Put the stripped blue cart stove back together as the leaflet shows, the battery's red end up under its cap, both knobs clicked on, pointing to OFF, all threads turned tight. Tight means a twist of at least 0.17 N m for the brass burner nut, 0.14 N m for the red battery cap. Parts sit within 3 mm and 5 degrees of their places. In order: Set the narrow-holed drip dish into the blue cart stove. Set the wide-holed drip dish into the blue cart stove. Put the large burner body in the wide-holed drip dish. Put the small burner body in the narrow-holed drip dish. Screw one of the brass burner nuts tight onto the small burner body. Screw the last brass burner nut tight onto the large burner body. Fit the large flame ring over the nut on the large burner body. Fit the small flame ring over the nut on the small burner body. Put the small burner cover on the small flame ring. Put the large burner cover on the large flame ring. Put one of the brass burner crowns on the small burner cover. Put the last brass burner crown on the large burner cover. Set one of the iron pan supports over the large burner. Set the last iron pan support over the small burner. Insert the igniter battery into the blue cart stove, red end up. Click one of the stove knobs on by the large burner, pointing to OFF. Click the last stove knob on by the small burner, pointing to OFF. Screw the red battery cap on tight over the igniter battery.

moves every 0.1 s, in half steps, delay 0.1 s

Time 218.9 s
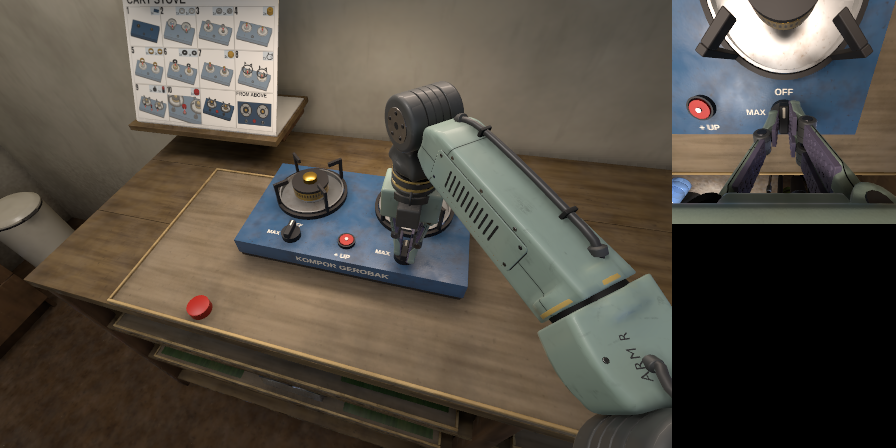C547 R521612338500600500596500473011e548567253

hold
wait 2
R500500500500500500512
hold
hold
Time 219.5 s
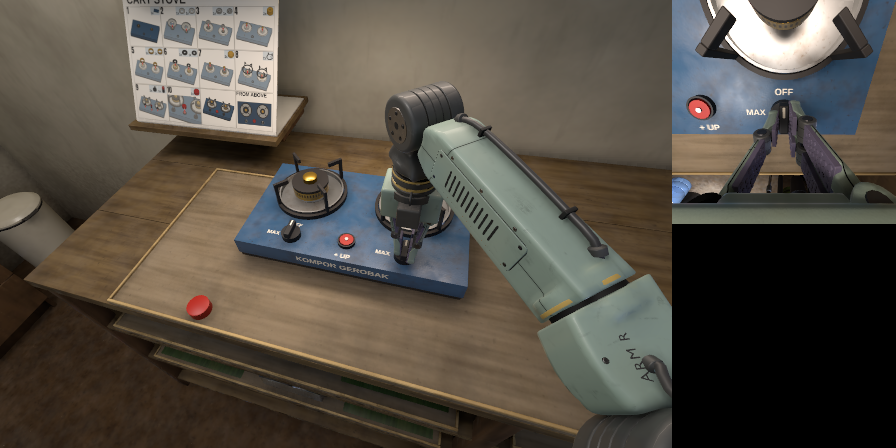C547 R521612338500600500596500473012e548567254

hold
hold
hold
R500494500
R498480501
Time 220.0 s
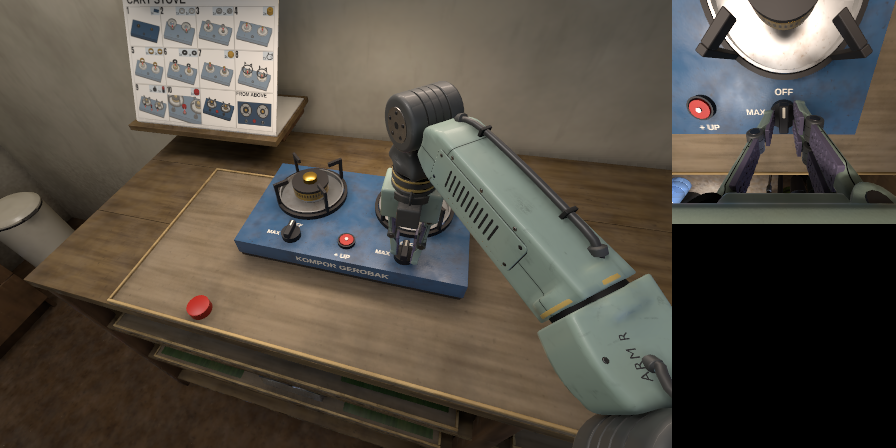C547 R521612338500600500596500473023e548567254

R492468500500500500532
R474460497e494462506
R450468492e491448505
R419486487e490458509
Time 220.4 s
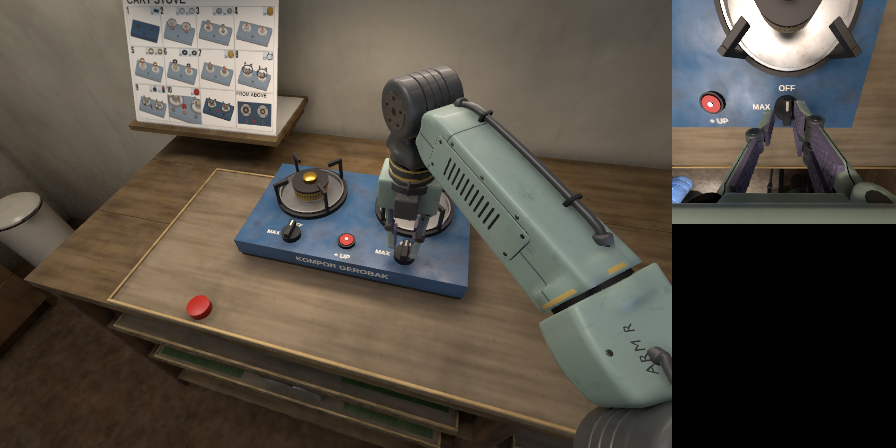C547 R518607338500600500596500473027e548563254

R399504483500498500500e489478520
R390514483
R390516483501496502500
R390518482e484500543
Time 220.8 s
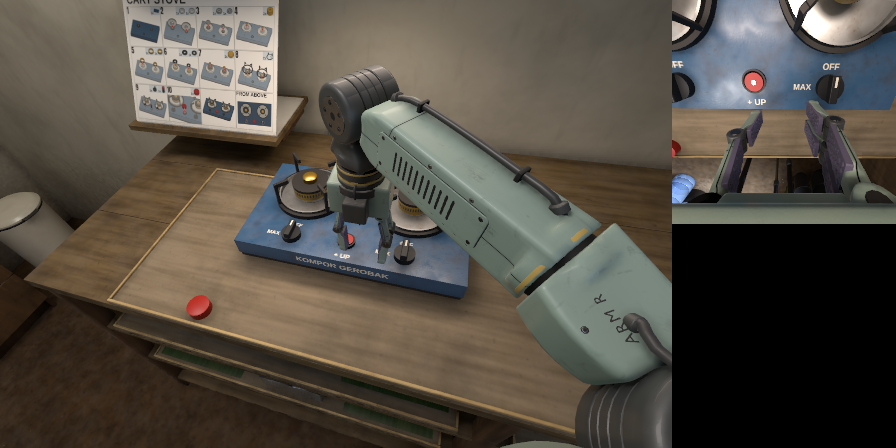C547 R500606335501600500596499474055e545557258

R392518481499496502500e479496548
R390518483498496501500e475496556
R390520483500496500500e469498562
R388520482501496502500e463496564
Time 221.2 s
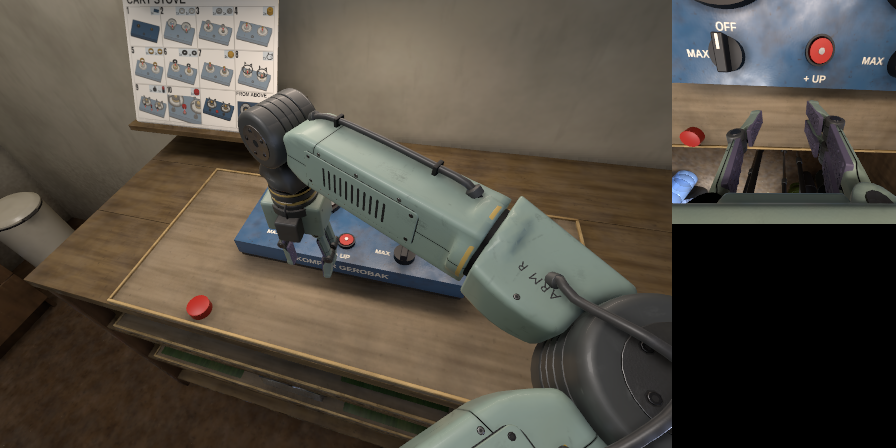C547 R477610331501600500597499476055e541556268

R390518482501496502500e459496565
R390518482501496502500e452498569
R392518483500496500500e446498571
R390520483498496501500e439498573
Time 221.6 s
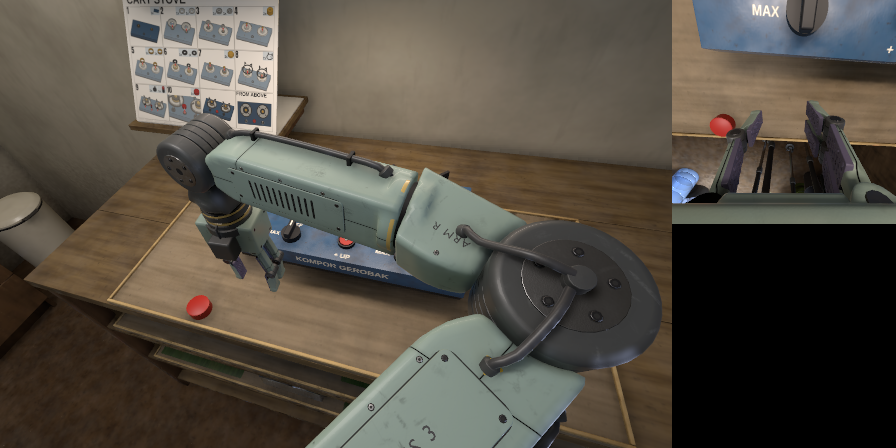C547 R454614327501600500598500479055e532555282

R395520484e436514572
R404524486501498502500e436524566
R419526487e443520553
R450524492
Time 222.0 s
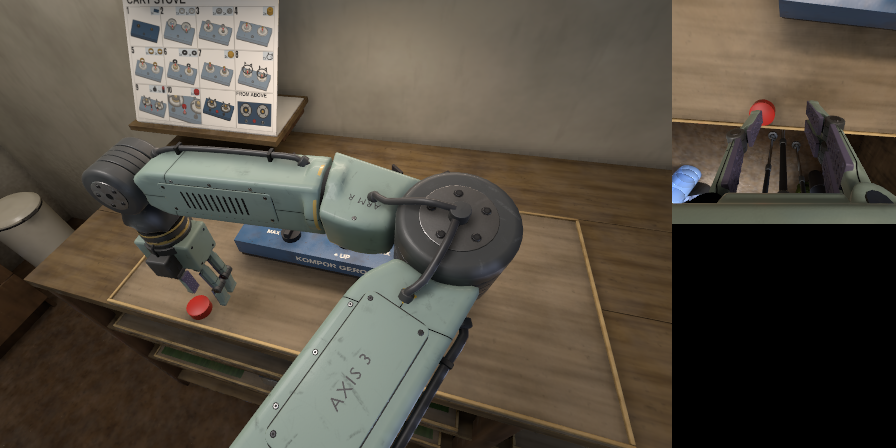C547 R432618324501600500598499481055e518557297

R475520495
R491512499
hold
R500500500
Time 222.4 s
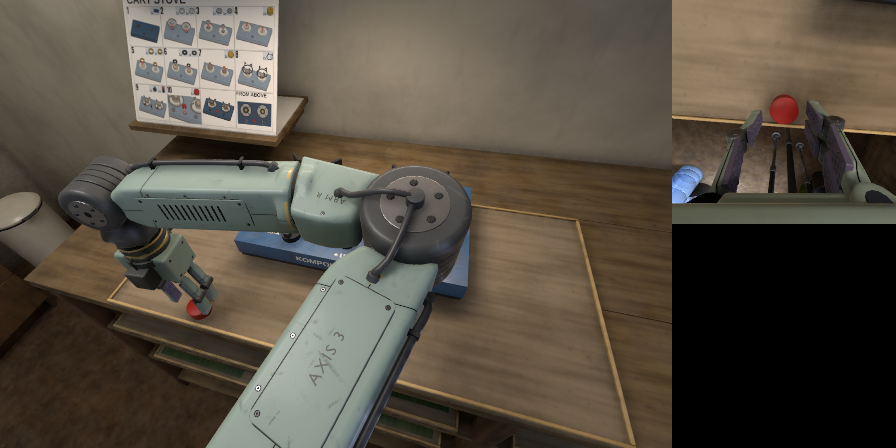C547 R425622322500600500598500481055e513559302

hold
R500504500500500500496
R500516500
R500526500
R502532499
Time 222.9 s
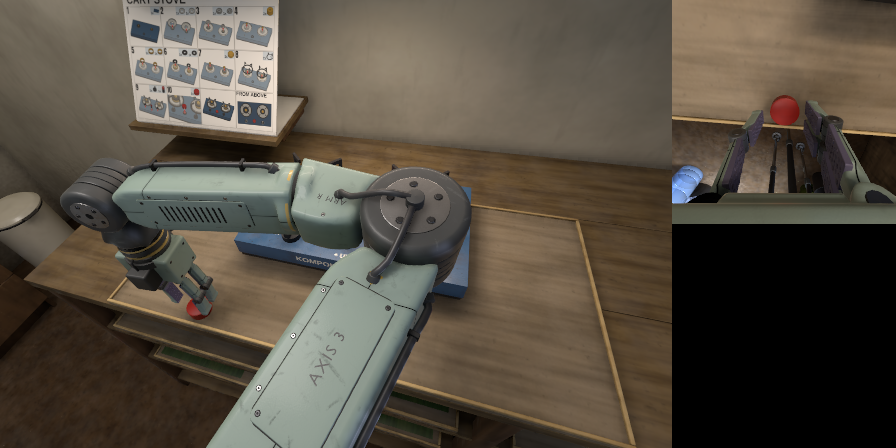C547 R425624322500600500598500481051e513560302

R500526500
R500514500
hold
R500500500
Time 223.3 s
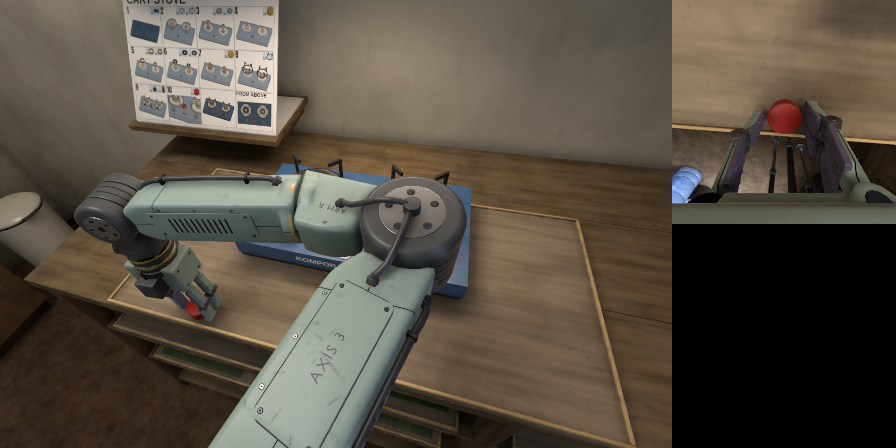C547 R425629322500600500598500481051e513563302

R500500500500500500479
hold
hold
hold
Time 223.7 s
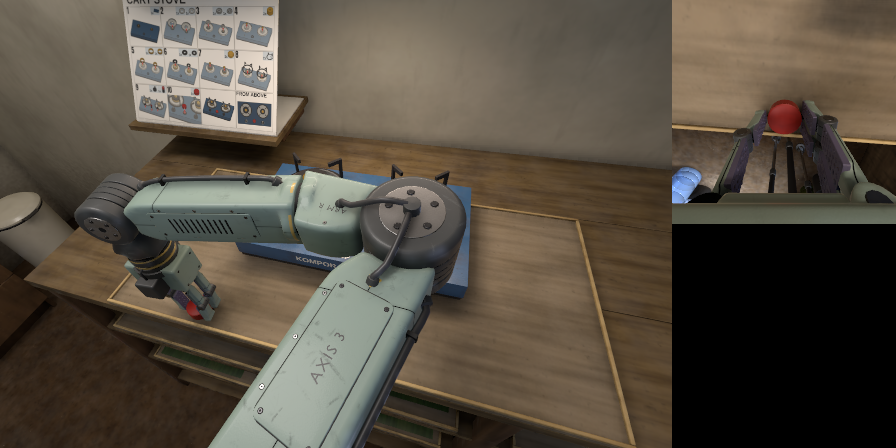C547 R425629322500600500598500481041e513563302

hold
hold
hold
hold
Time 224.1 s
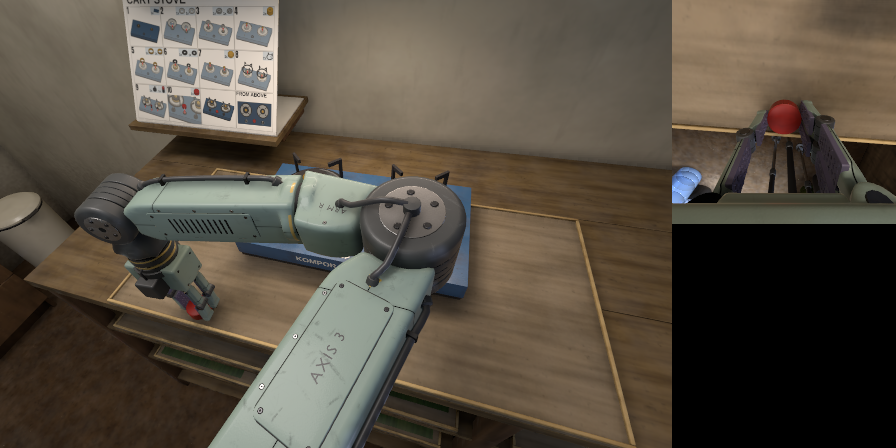C547 R425629322500600500598500481040e513563302

R500496500
R500484500e501488498
R509468503e506480492
R530452510500498500500e523476478
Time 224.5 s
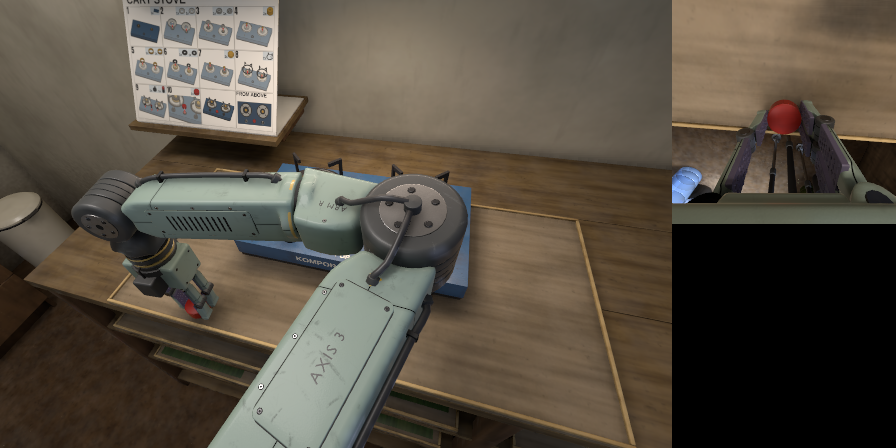C547 R425627322500600500598500481040e513562302

R554446519e539478465
R578454528498494501500e552486453
R592466534498492501500e557498447
R599474537499490498500e556502445
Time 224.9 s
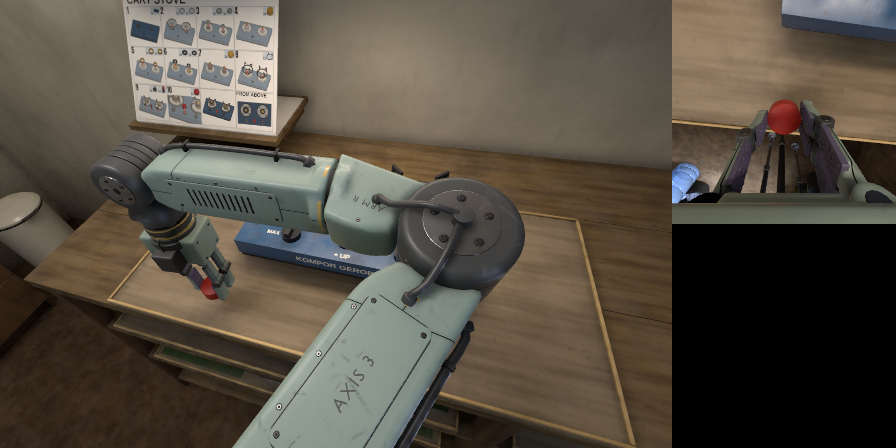C547 R438617327499600500599501484040e521558296

R603478535501488498500e550500445
R601478536501484498500e546500446
R601478536500484500500e539504450
R601478536500484500500e533508457
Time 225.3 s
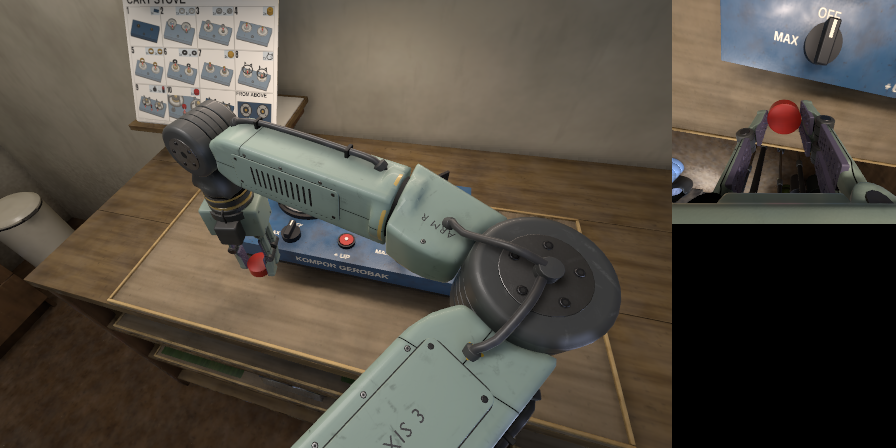C547 R459612335500600500600500494040e532558284

R603480535499486498500e528504460
R601480536499488498500e521500466
R599482537499490498500e520502469
R594486534502492499500e515502474
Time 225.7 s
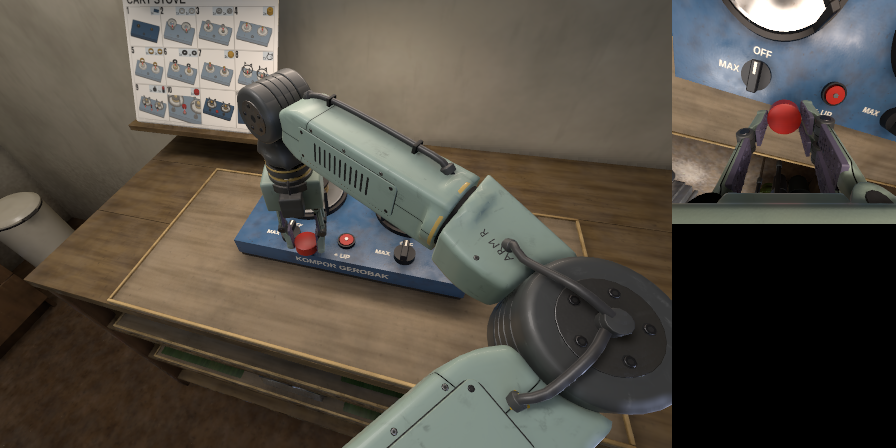C547 R480607342499600499600501504040e538560275

R578496528502494499500e511504482
R554506519e507502488
R526512509e505508494
R509508503e500502500
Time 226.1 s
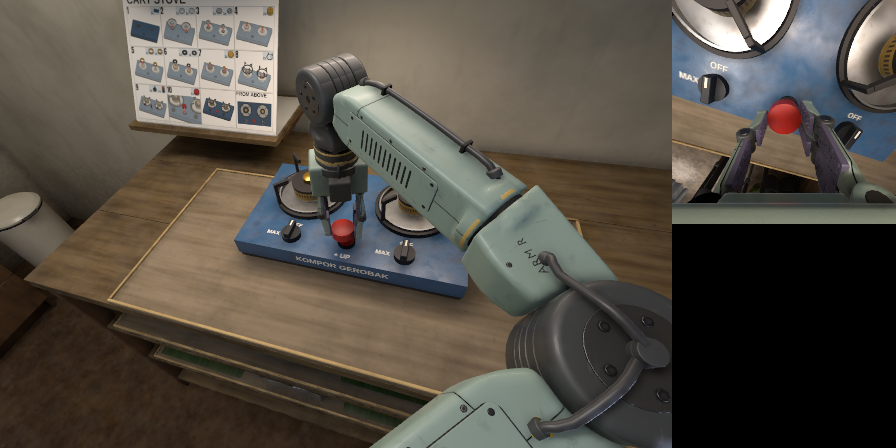C547 R494607347499600500600501507040e540561271

hold
R500502500
hold
R500504500
R498510501
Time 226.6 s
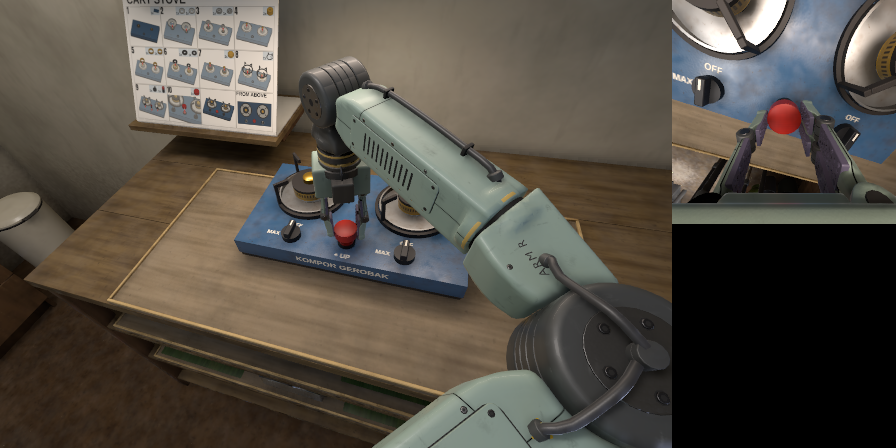C547 R495608348500600500600500507040e541561271

R498516501
R498518501
R500516500
R500514500
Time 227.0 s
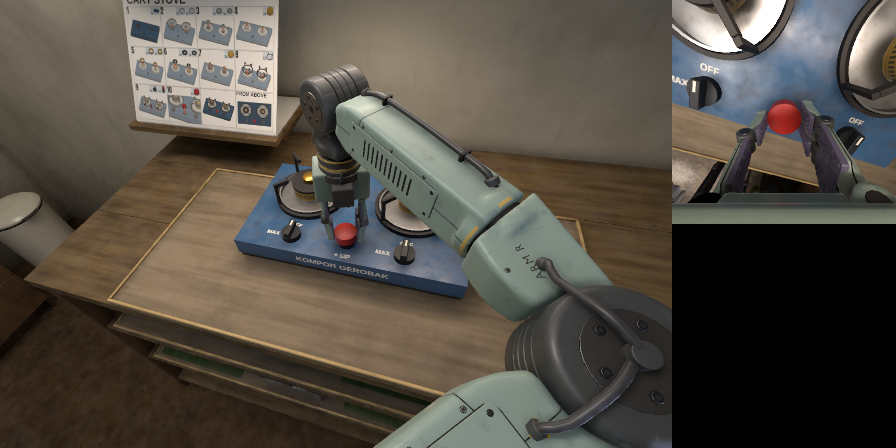C547 R495611348500600500600500507040e541562271

R500510500
R500506500
hold
hold
R498504501500530500500
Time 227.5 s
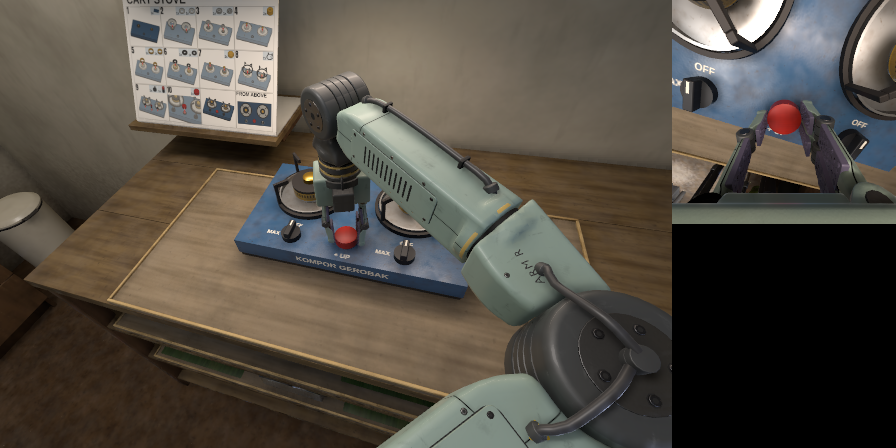C547 R495612348500600500600500507040e541564271

R498504501500564500500e498490501
R498504501500592500500
R498504501500608500500e498482499
R498504501500618500500
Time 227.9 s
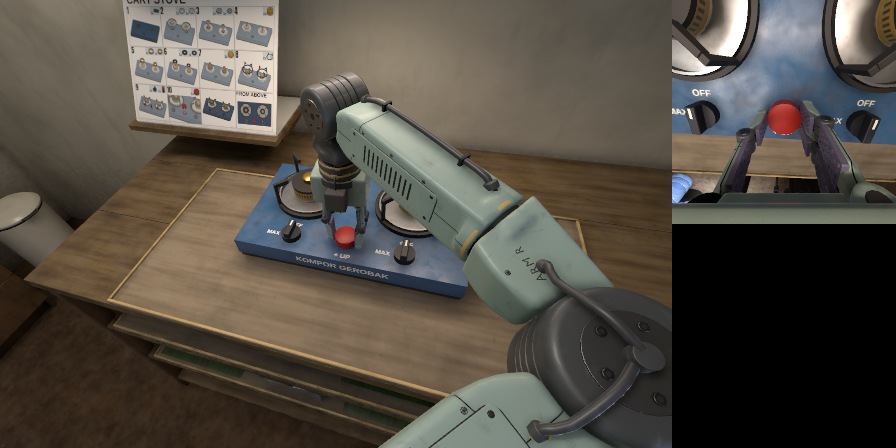C547 R495612348500600500595500470040e541562271

R498504501500620500500e498482499
R498504501500616500500
R498504501500616500500e498482499
R498504501500616500500e497478497
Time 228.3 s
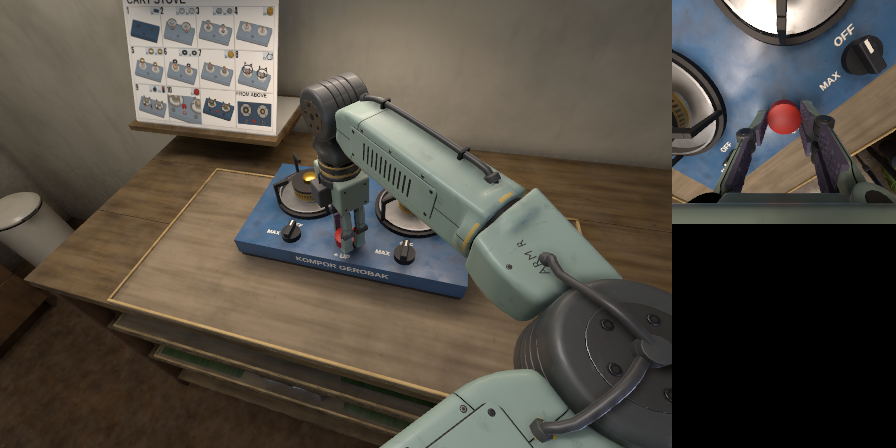C547 R495612348500600500541500409040e541559270

R498504501500618500500
R498504501500620500500e495476497
R498504501500616500500
R498504501501618502500e495476497
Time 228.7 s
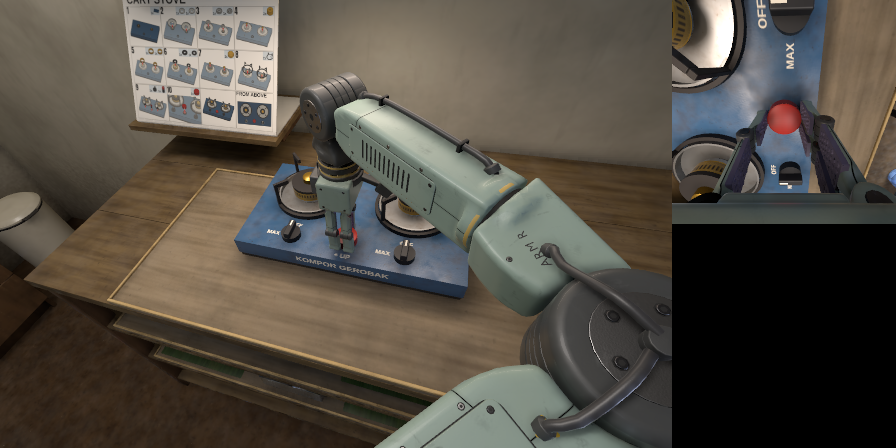C547 R495612348500600500461500408040e540554270

R498504501501620502500
R498504501500618500500e493474498
R498504501500616500500e491472499
R498504501500616500500
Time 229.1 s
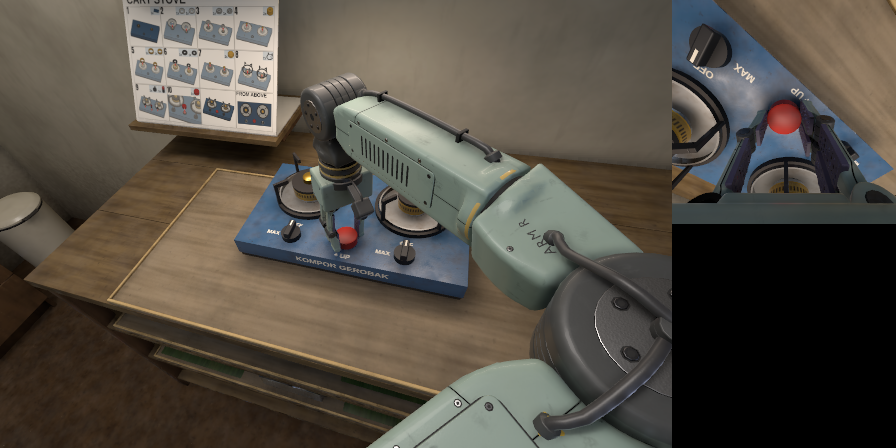C547 R495613348500600500405500468040e539549269

R498504501500618500500e498496501
R498504501500618500500
R498504501500618500500
R498504501500618500500e502508501
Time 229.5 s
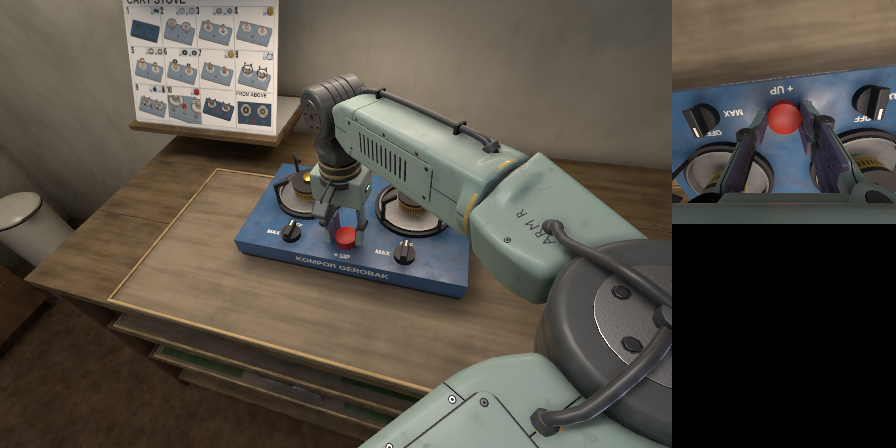C547 R495613348500600500412500548040e538547269

R498504501500620500500
R498504501500618500500
R498504501500616500500e500502500
R498504501500602500500
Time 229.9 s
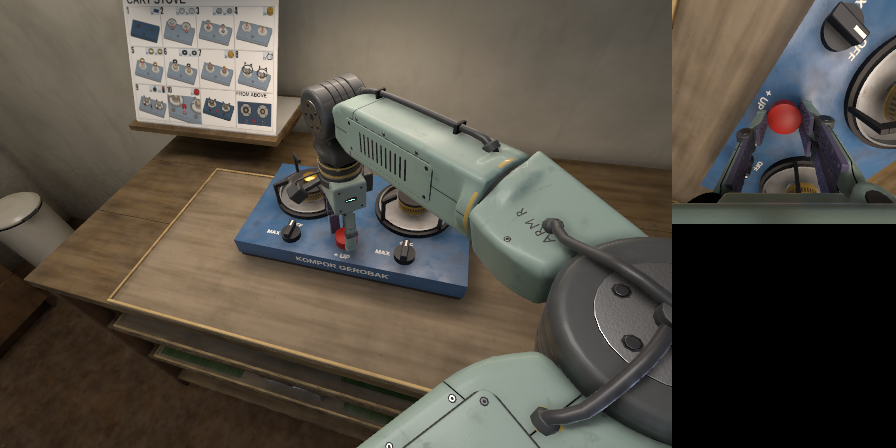C547 R495613347500600500477500597040e538546269

R498504501500578500510
R498504501500518500507
R499502502500458500500
R500500500500414500500
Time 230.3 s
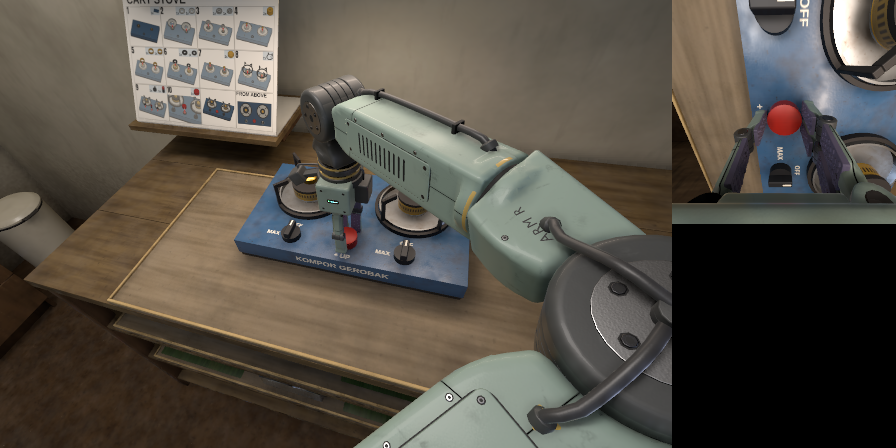C547 R494613348500600499526501597047e538547269

R500500500500394500500e509526501
R500500500501384502500
R500500500500384500500e505522503
R500502500500384500500
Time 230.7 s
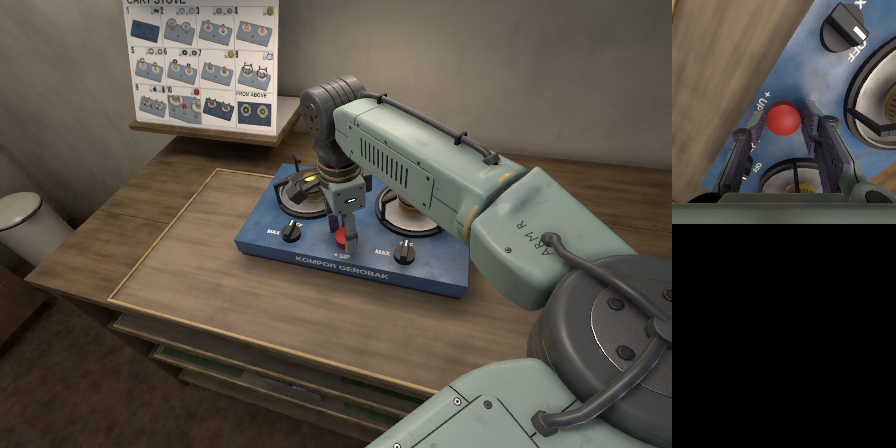C547 R494613348500600500457500590047e540552269

R500500500500384500500e503518503
R500500500500384500500
R500500500500384500500e501514504
R500502500500386500500
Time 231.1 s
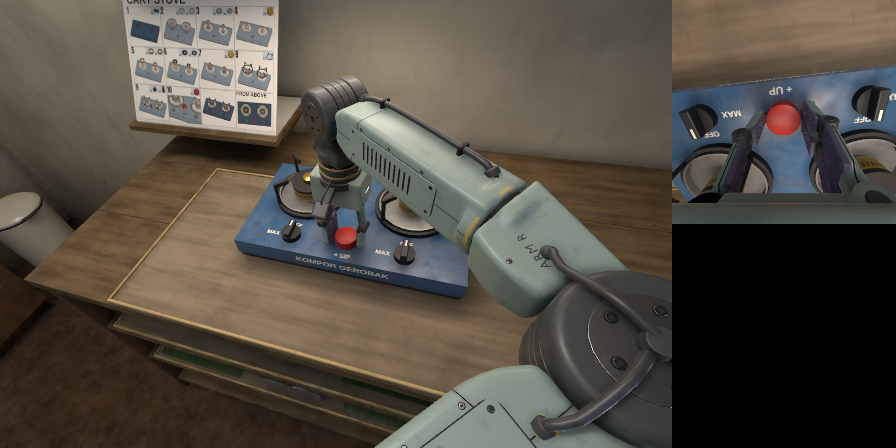C547 R495613348500600500404500529047e540557270

R500500500500384500500
R500500500500382500500e501518504
R500500500502382499500
R500500500502382499500e501510502
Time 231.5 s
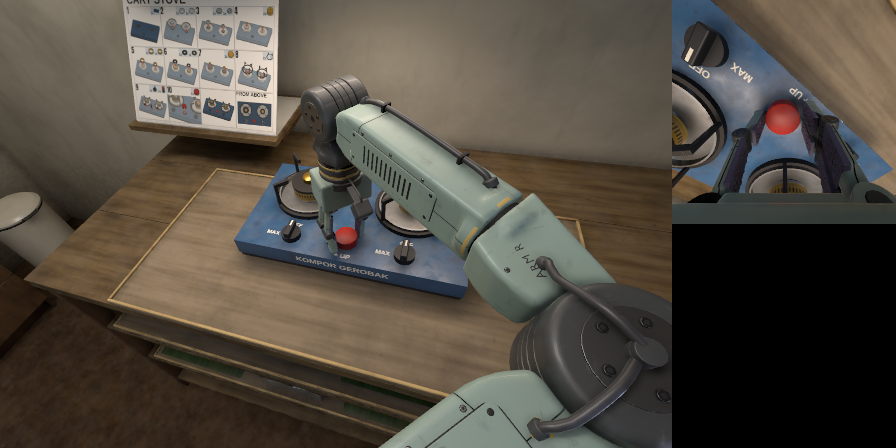C547 R494613348500600500414499449047e541561271

R500500500500382500500
R501500502500384500500
R500502500500384500500e499512504
R500500500500382500500
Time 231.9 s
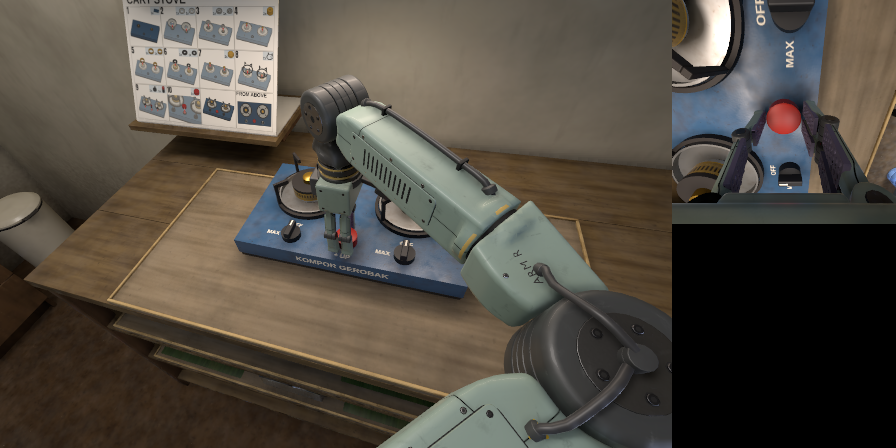C547 R494613348500600500480500402047e541565271

R500500500500384500500
R500500500500384500500e501514502
R500500500500384500500
R500500500500382500500e499504502
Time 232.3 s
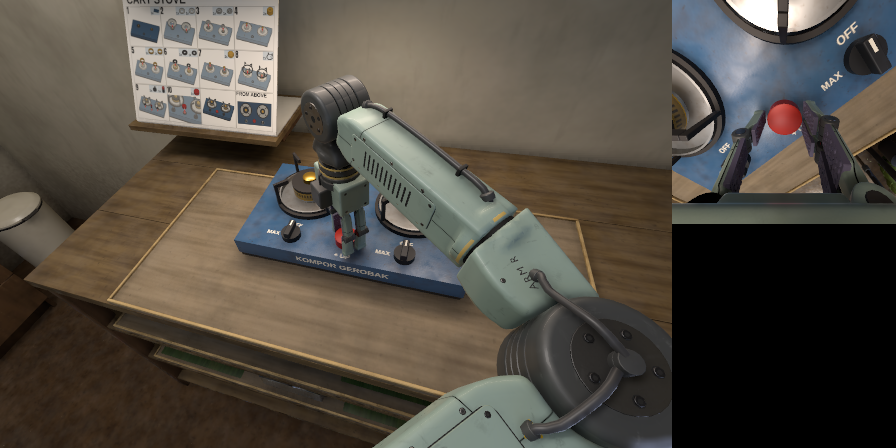C547 R495613348500600500559500419047e541567272

R500502500500386500500
R500500500502398499500
R498500501500422500483e499504502
R500500500500482500500
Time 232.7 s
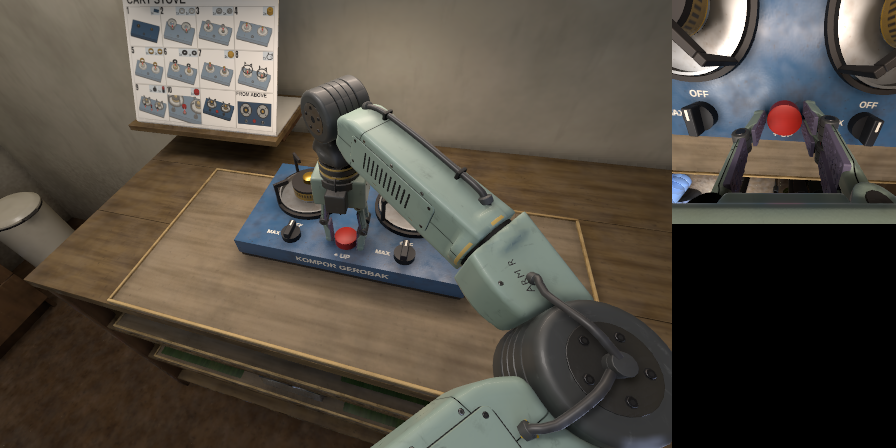C547 R495613348500600500599500487047e541569272

R500500500500546500500
R500500500500590500500e501492498
R498500499500608500500
R498500499500618500500e499484498
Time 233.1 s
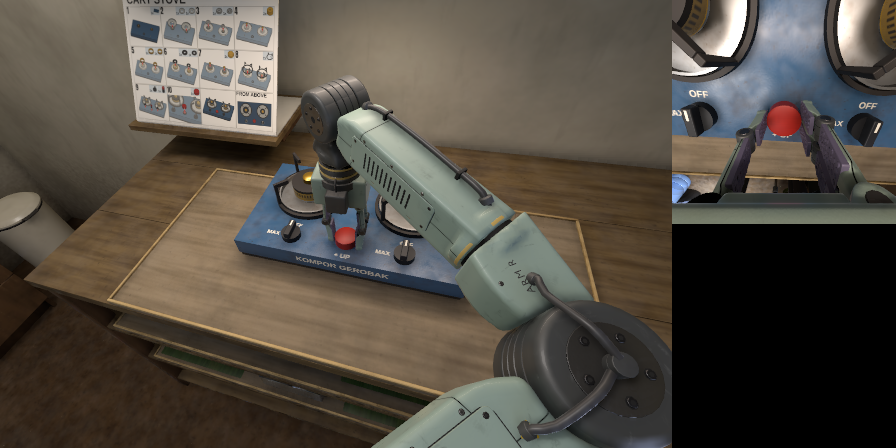C547 R495613348500600500596500470040e541569272

R498500499500618500500
R498500499500618500500
R498500499500616500500e499486498
R496500499501616502500
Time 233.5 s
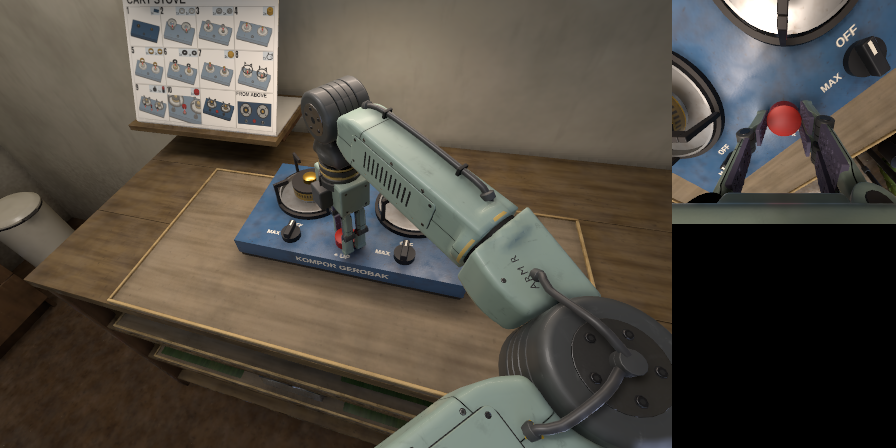C547 R495614348500600500542500409040e541567271

R496500499501618502500e499484498
R496500501500616500500
R496500501500620500500e499486498
R496500501501616502500e499482496
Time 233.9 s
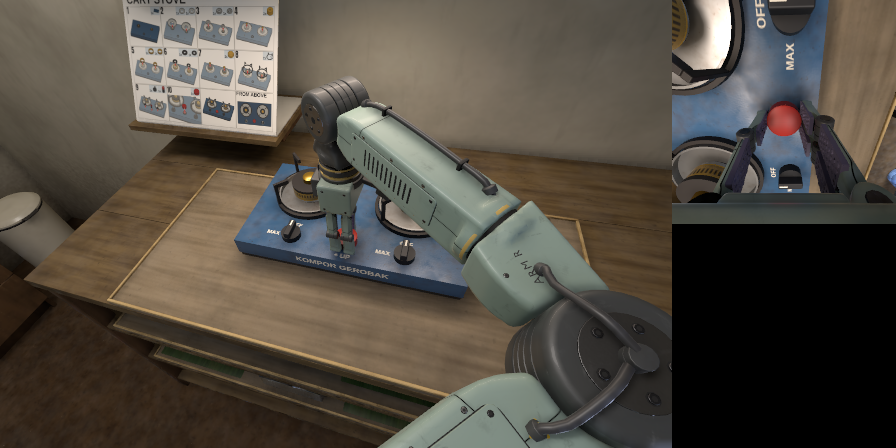C547 R495614347500600500461500408040e541563271

R496500501500620500500
R496500501502618499500
R497500503502618499500e499482496
R497500503502616499500
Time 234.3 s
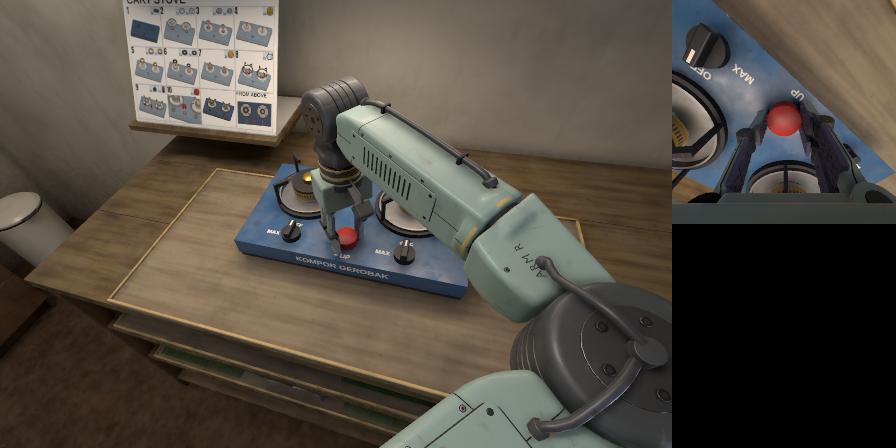C547 R495614347500600499405500468040e541561270

R497500503502616499500e497478497
R499500502502616499500
R499500502502618499500e497478497
R499500502500620500500e495472497
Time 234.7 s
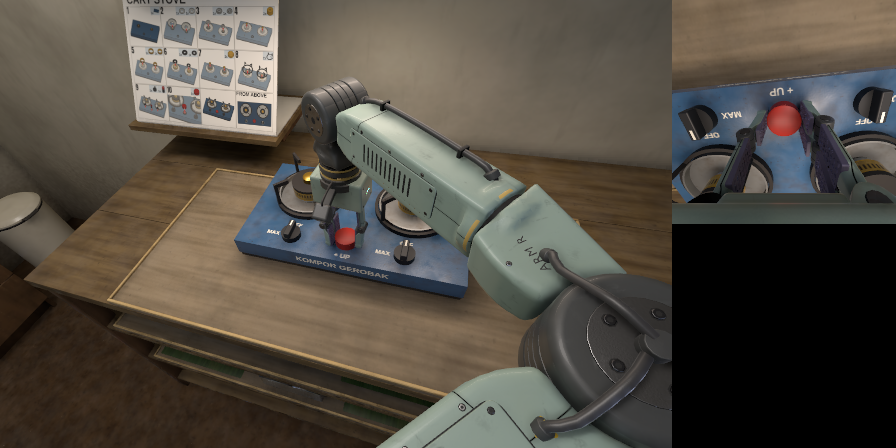C547 R495614347500600499412500547040e540557270

R499500502500620500500
R499500502499618498500
R499500502499616498500e492474500
R501498502499602498500
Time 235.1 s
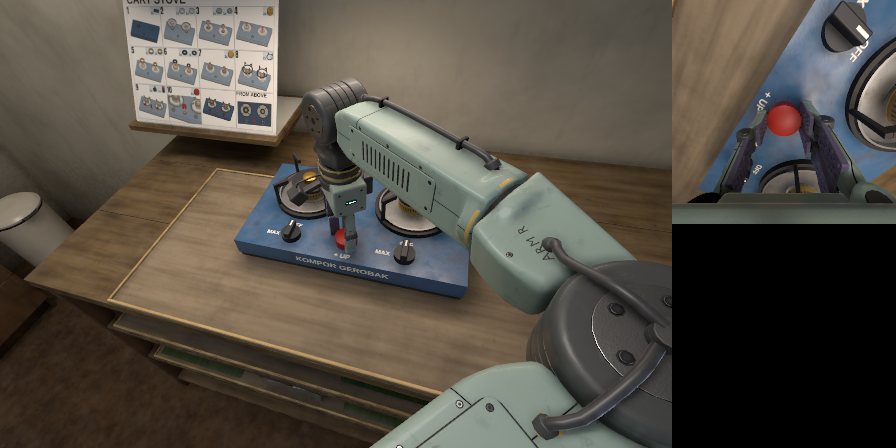C547 R494614347499600500477500597040e540552269

R500498500499584498500e492476500
R500498500500550500500
hold
hold
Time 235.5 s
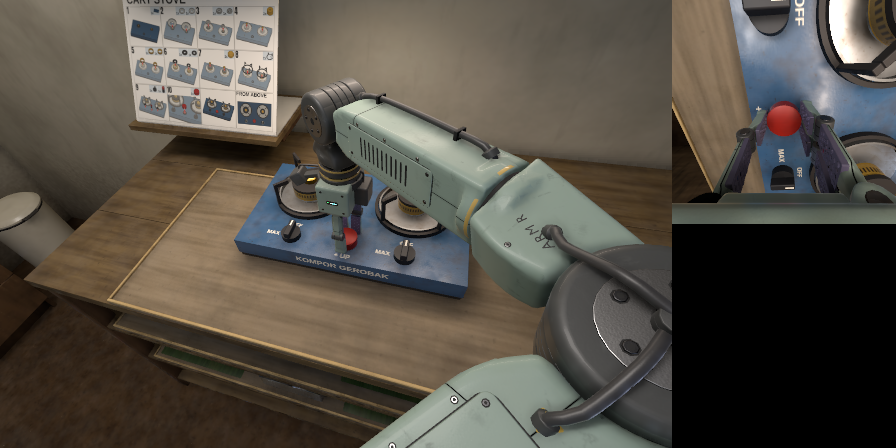C547 R494614348500600500535500594040e539548269

hold
R500498500500502500500
R500498500500496500510
R500498500500470500508
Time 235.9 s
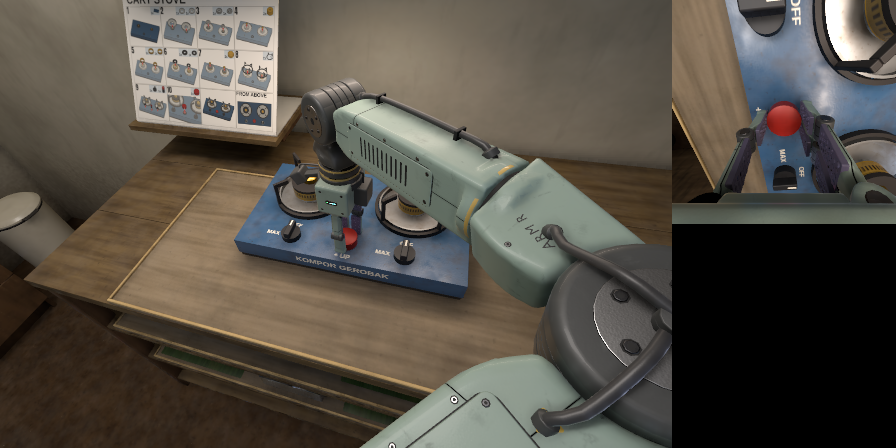C547 R494614348500600500536500593040e539548269

R500498500500442500500e501508504
R500500500499414498500
R500502500500400500500e504520505
R500502500500392500500
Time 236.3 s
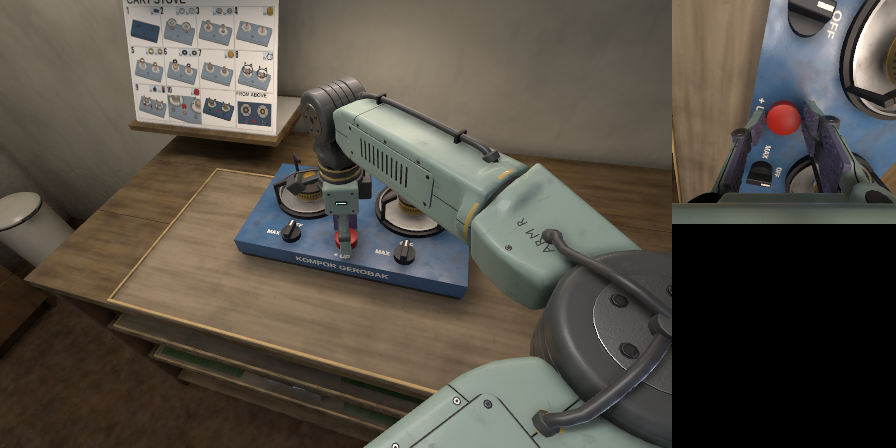C547 R494614348500600500490500600048e539550269

R502500499500392500500e505524503
R500500500500390500500
R500500500500390500500e503520503
R498502501500392500500
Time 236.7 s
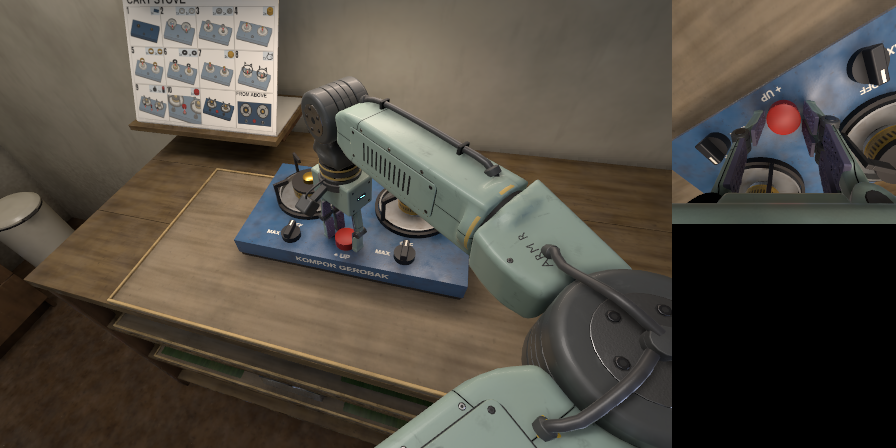C547 R495614348500600500423500564048e540555269

R500500500499392498500e501514504
R500500500499392498500
R500500500500390500500e502516501
R500500500500390500500
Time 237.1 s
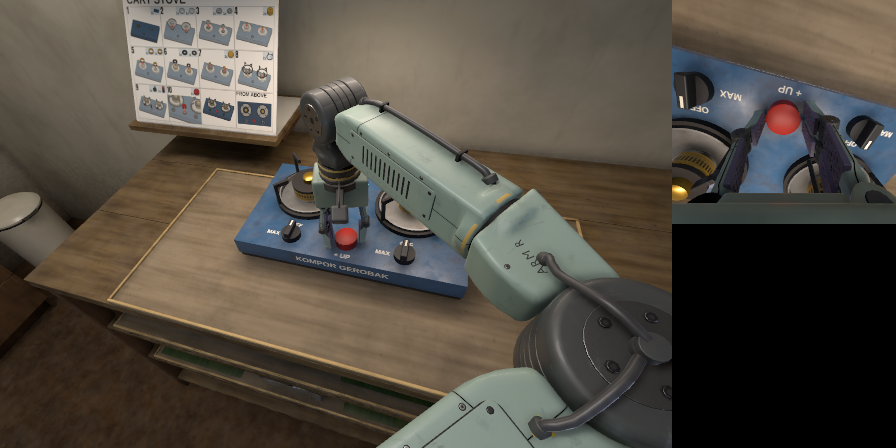C547 R494614348500600500400500491048e541559270

R500500500500392500500e501512502
R500500500500392500500
R500500500500390500500e501512502
R500500500500392500500
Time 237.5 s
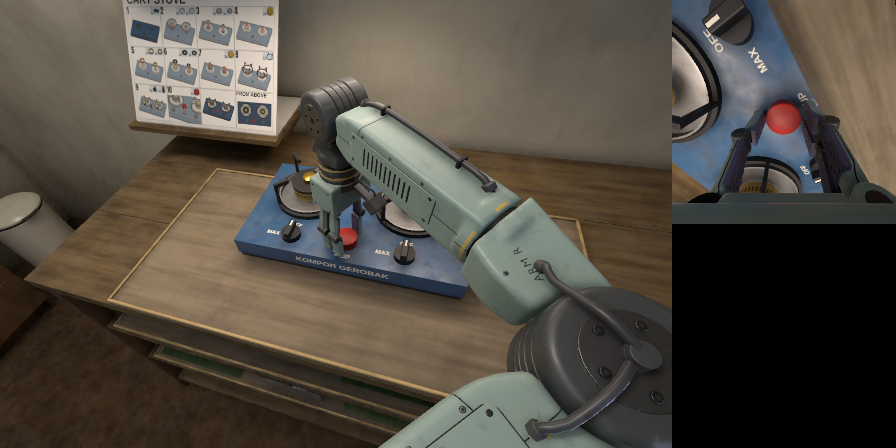C547 R495614348500600500435500424048e541562271

R500500500500392500500e501510502
R500500500500394500500
R500500500500392500500e501510502
R500502500500390500500
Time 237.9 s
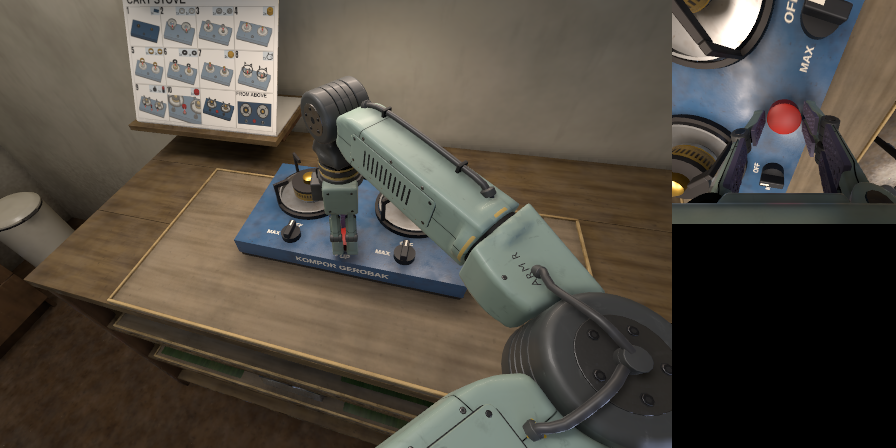C547 R495614348500600500507500400048e541565271

R500500500500394500500e499506502
R500500500500406500500
R500500500500428500483
R500500500500482500500
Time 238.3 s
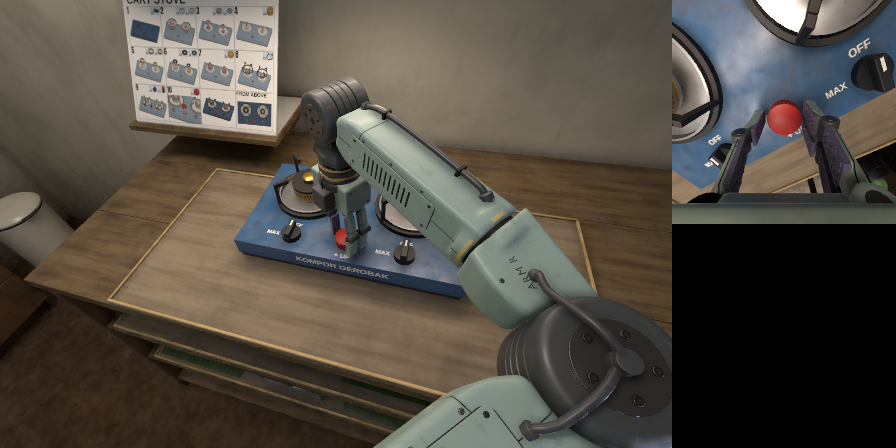C547 R495614348500600500570500429048e541567272

R500500500500536500500e501494498
R500500500500576500500
R498500501500594500500e499486498
R498500501500600500500
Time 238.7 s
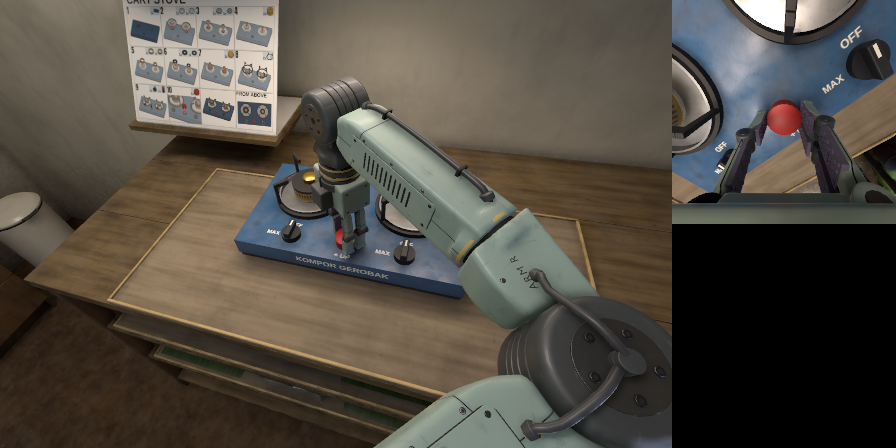C547 R495614348500600500548500412040e541567272

R498500501500602500500
R500500500500600500500e499486498
R500500500500600500500
R498500501500602500500
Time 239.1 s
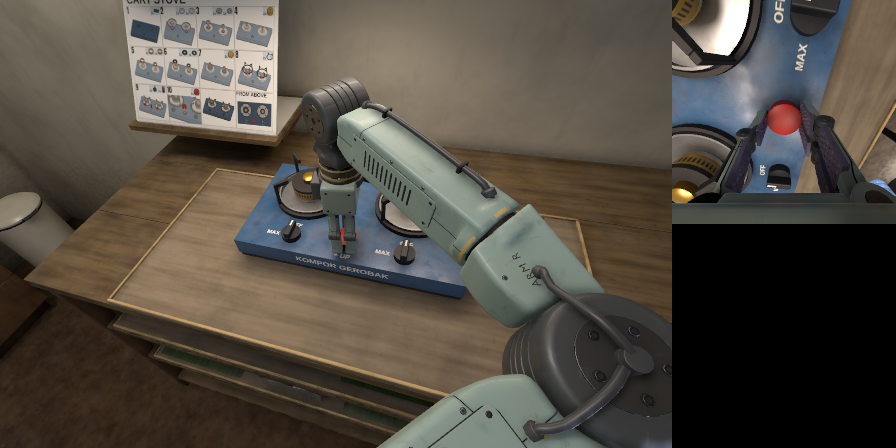C547 R495614348500600500478500402040e541565271

R498498501500602500500e499486498
R498498501500602500500
R498498501500600500500e498480499
R498498501500602500500
